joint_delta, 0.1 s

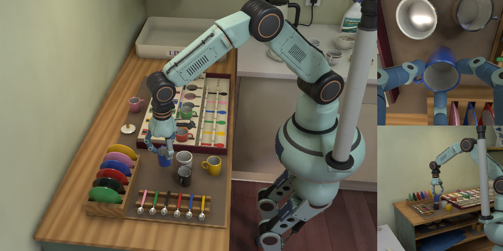R joints -27 34 84 -4 57 -33, 502 256 111, 1 -1 -100, 47 88 0, 43, tips 0 -29 146, 27 16 146, -25 15 146. Torso joints 304. Base. Camera 315 1126 940, 9 -77 -63, -99 -12 0

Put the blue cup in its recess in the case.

R536445533504521588485t500511496i488493495m513492494 B500500500
